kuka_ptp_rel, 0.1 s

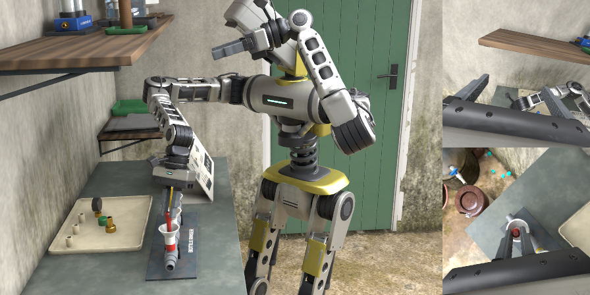R joints 98 21 -107 90 -101 63 58, 536 -43 958, 35 10 -93, 27 -96 0, 16. L joints 89 31 -29 116 -108 85 29, 432 59 1380, 68 -68 -28, -71 -70 -5, 110. Torso joints 436. Base. Camera 1276 879 1529, -68 -66 -32, -69 73 -3

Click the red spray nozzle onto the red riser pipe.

R: GRIP(0.4)
L: PTP_REL {A1 -0.05, A2 0.02, A3 0.00, A4 0.03, A5 -0.01, A6 -0.02, A7 -0.01}
